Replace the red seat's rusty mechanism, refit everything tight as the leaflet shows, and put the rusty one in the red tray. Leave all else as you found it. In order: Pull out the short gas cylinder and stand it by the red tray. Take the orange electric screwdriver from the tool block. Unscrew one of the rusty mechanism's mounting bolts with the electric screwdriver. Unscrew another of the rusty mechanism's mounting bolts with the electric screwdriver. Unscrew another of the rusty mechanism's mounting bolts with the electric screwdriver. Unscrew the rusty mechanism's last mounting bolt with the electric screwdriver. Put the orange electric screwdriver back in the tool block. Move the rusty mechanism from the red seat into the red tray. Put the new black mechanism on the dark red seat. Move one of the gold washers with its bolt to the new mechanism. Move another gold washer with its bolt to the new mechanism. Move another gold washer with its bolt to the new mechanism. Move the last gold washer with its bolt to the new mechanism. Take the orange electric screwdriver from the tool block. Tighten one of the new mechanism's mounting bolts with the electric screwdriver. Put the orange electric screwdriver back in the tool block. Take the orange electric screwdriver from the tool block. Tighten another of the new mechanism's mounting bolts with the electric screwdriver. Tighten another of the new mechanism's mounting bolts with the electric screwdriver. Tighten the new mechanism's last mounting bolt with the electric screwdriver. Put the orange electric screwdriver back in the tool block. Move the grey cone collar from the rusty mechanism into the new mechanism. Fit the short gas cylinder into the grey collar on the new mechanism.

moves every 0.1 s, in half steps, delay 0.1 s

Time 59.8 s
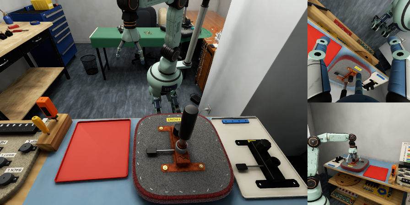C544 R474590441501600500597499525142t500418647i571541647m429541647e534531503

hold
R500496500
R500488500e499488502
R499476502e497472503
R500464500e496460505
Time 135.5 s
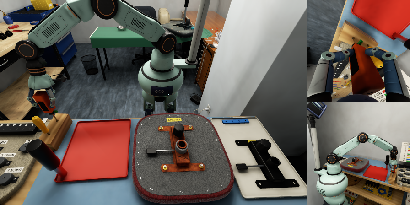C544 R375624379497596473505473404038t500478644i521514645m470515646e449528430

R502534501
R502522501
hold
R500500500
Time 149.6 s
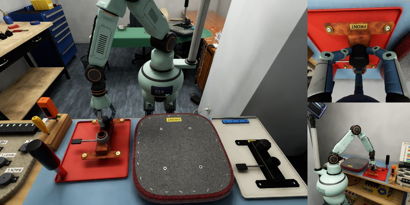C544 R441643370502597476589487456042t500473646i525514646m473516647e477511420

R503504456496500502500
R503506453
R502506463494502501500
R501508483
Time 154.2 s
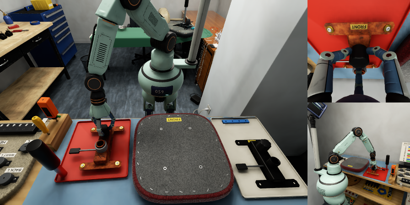C544 R441647361501597474589488456042t500473646i525515646m473516647e476516414

R499490526
R499492526
R501494524
R501494521
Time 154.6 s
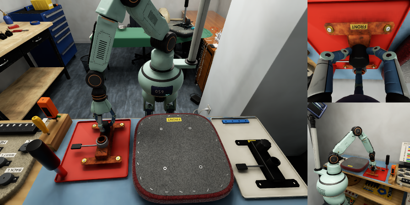C544 R441647366501597474589487456042t500473646i525515646m473516647e475515416

R500494516t500523490i467485482m537481473
R499494510498500499500
hold
hold
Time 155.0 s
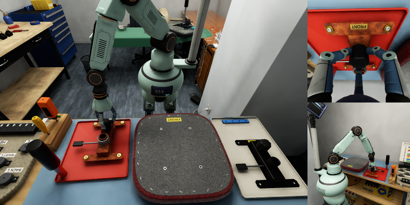C544 R441648370501597475589487456042t500473646i525514646m473516647e475514418

hold
hold
R500494497496500502500
R500496497497502503500
R501498498499502502500
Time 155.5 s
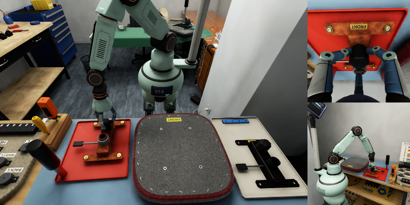C544 R441648370501597475589488456042t500473646i525514646m473516647e475514417

R501498498
R500498500
R500498500
R500498500
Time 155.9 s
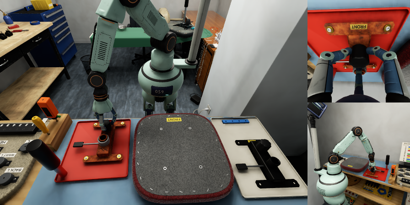C544 R441650369500597476589489456042t500473646i525514646m473516647e475515416

R500498500
R500498500
R500498500
R500496500
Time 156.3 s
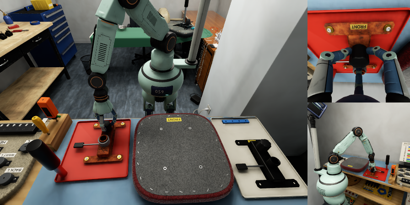C544 R441651369500597476589489456042t500473646i525514646m473516647e474516416

R500496500497500500500
R500498500
R500500500
R500498500
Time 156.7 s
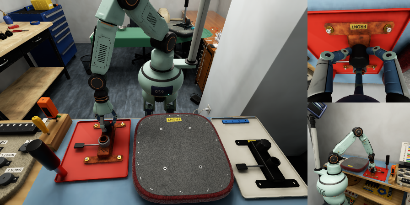C544 R441653369500597476589489455042t500473646i525514646m473516647e474517415

R500498500
hold
hold
R500502497500500500500t500517493i474488488m529484482
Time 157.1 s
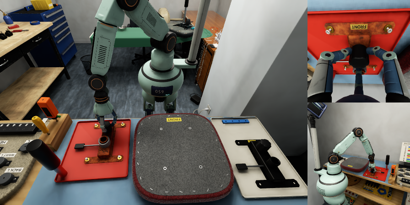C544 R441653370500597476589489455042t500473646i525515646m473516647e473517415

Rt500506498i491496497m511494496
Rt500499500i501500500m499500500
Rt500497500i503501500m498502500
Rt500495500i504502500m496502500
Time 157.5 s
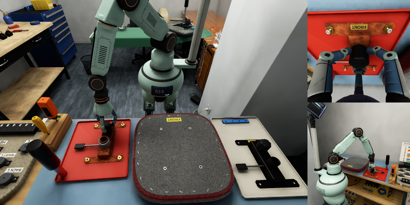C544 R441653370500597477589490455046t500471647i526516646m471517647e473518414

Rt500490500i507504500m494504500
R500500500t500492500m496502500
Rt500496500i503502500m499500500
R500494500
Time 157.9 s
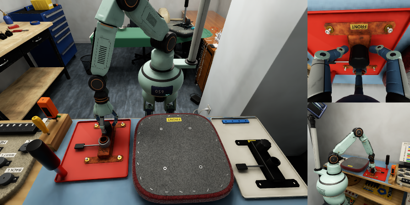C544 R441654369500597476589489455060t500462647i533519646m466520647e473518414

R500470500
R504442498
R527428496
R554432495
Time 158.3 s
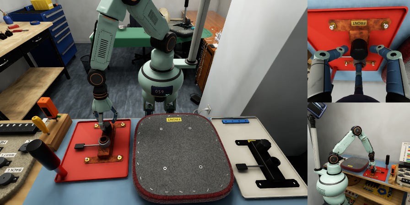C544 R442645369500597476589489455060t500462647i533519646m467519647e476514417

R579456493503500500500
R597480490506500499500
R604488488
R604490491503500500500
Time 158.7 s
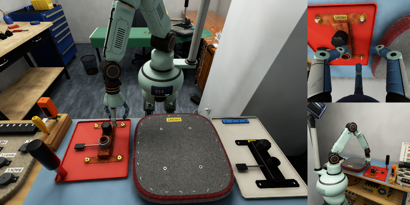C544 R460637368499598479589491455060t500462647i533519646m467519647e488505421

R604490491503500500500
R606490489504500498500
R608490489
R607488490503500497500
